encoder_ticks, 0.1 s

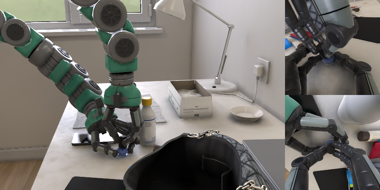R joints -12 16 24 16 -35 21 31, 667 -388 50, 0 0 -100, 76 -65 0, 9, tips 0 -19 145, 12 7 146, -12 6 145. L joints -62 26 27 13 74 19 -51, 650 -386 19, 8 -92 -38, -98 1 -21, 35, tips 0 12 142, 12 -52 146, -12 -29 148. Camera 408 -1041 390, 41 86 -30, 90 -44 -2
1906,2226,2319,2227,1655,2290,2402,9,0,-19,145,12,7,146,-12,6,145,1337,2338,2355,2196,2887,2266,1470,35,0,12,142,12,-52,146,-12,-29,148

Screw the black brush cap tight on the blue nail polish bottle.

1899,2226,2325,2225,1657,2293,2664,0,0,2,135,12,-9,138,-12,-9,138,1335,2338,2356,2195,2888,2266,1468,20,0,-1,137,12,-51,147,-12,-4,140
